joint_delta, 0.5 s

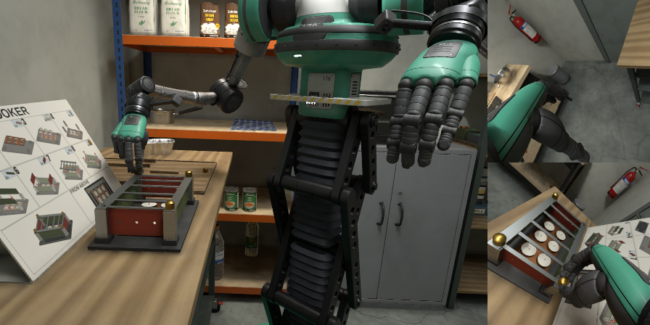R joints -9 30 8 105 56 -70 -44, 401 -300 963, 2 -1 -100, 74 67 1, 9, tips 14 33 124, 25 58 126, 6 57 124, -10 43 56, -22 42 51. L joints -13 48 15 130 42 -79 20, 393 336 1114, 0 1 -100, -100 1 0, 96, tips 15 12 123, 21 -106 124, 4 -106 125, -13 -107 122, -28 -104 102. Torso joints 462. Base. Camera 852 445 1191, -74 -63 -24, -66 75 3

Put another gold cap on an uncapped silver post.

R500500500500500500501502t500499500i500501500m500501500r500500500l501499501 L500500501500500500500500 B500500500
